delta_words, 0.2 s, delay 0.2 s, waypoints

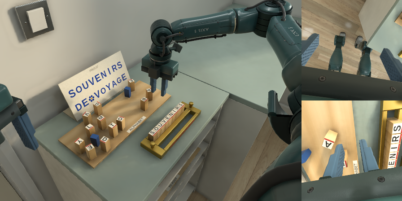R 40 481 604, 1 100 -1, 86 -1 -51, 28. L -200 275 158, 0 100 0, 39 0 92, 110. Base. Camera 558, 2 66 75, 100 -3 0

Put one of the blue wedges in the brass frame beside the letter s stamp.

R left 87 up 1 away 39 ccw 7 L right 0 B500500500
